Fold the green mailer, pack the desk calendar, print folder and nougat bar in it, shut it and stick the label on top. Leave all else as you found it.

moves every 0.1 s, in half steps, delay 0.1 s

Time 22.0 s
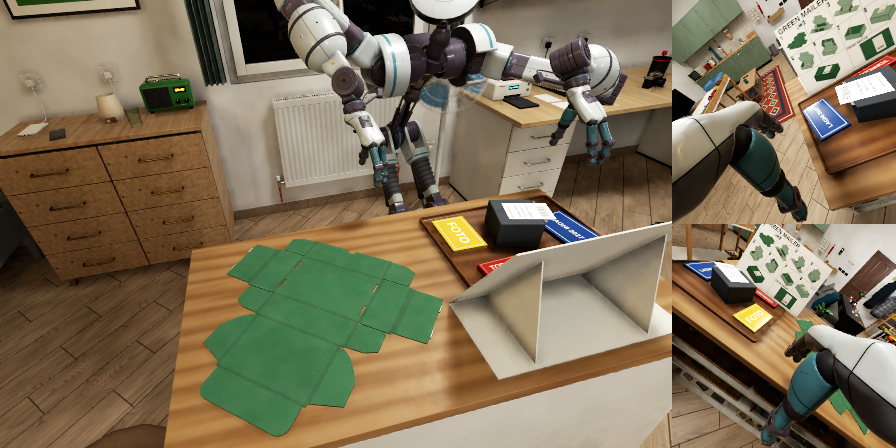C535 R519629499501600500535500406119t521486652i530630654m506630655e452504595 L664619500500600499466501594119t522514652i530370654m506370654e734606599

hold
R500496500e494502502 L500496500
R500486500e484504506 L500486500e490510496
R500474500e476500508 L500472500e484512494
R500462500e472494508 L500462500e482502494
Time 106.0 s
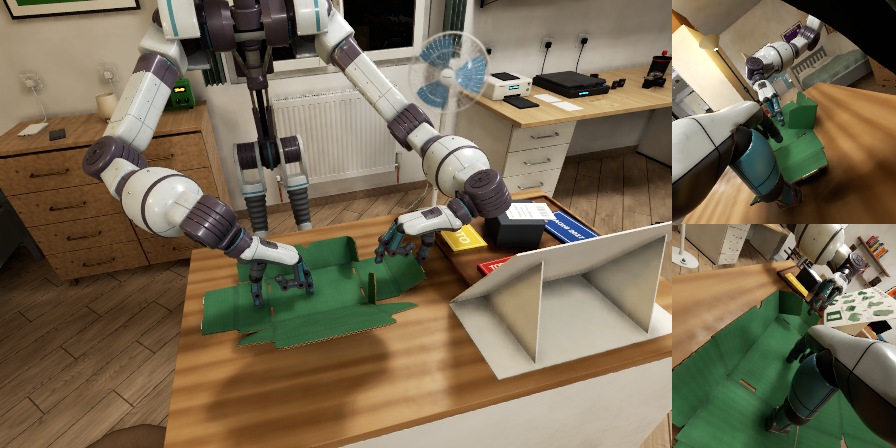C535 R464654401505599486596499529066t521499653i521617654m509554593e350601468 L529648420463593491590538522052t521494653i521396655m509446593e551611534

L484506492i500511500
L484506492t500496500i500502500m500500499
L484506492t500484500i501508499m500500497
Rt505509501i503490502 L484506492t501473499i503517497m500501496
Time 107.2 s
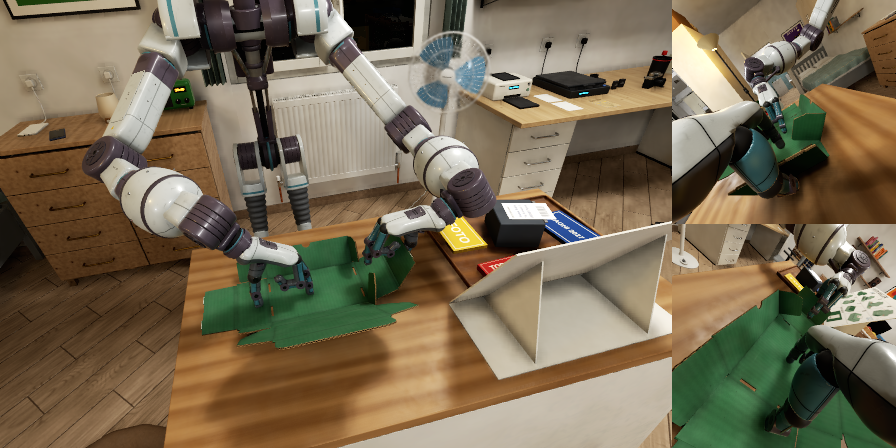C535 R464654401506599486596499529066t521499653i521617655m509554593e350601468 L520645418463593491590538522036t521483654i521407655m509446592e550612533

Ri503488501 L476458490t500497499
Rt505511501 L466458487t500495499
L460462485t500494499
L462472485t500494500
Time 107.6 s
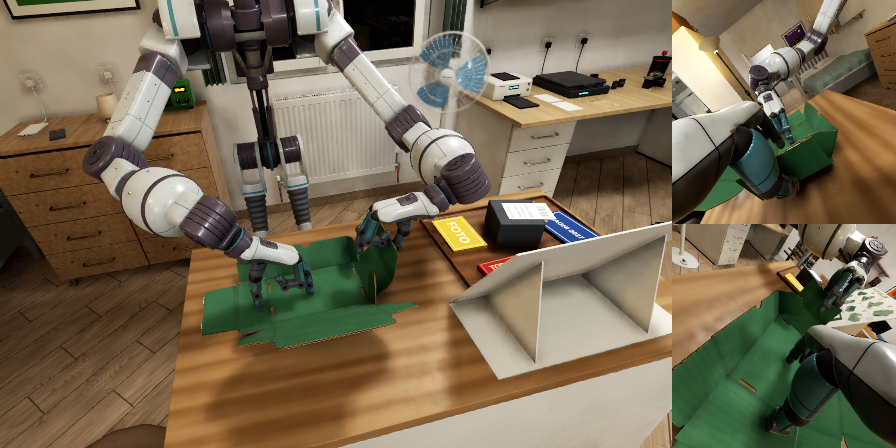C535 R464654401505599486596499529066t521499653i521617654m509554593e350601468 L513634416463593491590538522035t521482653i521407655m509446593e549611531

L468480488t501494500
Rt505512502i502488502 L482492492t501494500
Lt501494499
Ri502487502
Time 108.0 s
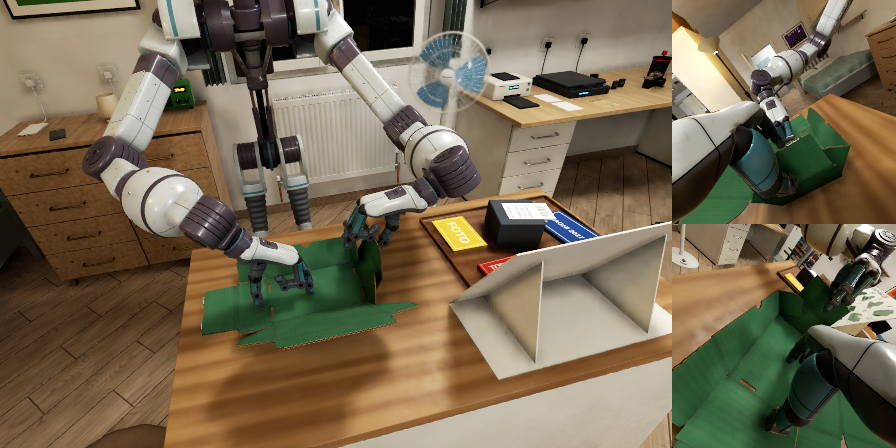C535 R464654401505599486596499529066t521499653i521617654m509554593e350601468 L509631415464593491590538522033t521479654i521407655m509445593e548611529

Lt501495499
hold
L502502496t501497500i500499500
Rt505513501 L516494498t501501500i500495500m500501500
L532484503t501506500i500492500
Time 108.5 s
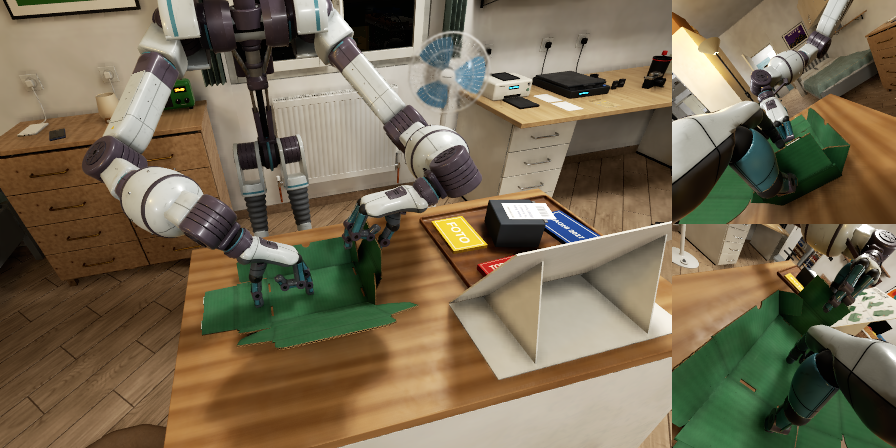C535 R464654402505599486596499529066t521499653i521617655m509554593e350601468 L509631415463593491590538522032t521478653i521406655m509445593e548611529

Ri503487501 L544472505502500496500t500511500i500490500
L546464507502500492500t500515500i500489500
R494538500i503486501 L536456503504500486500t500517500i500489500
R490536500 L520460500506500480500t500514500i500489500m500499500
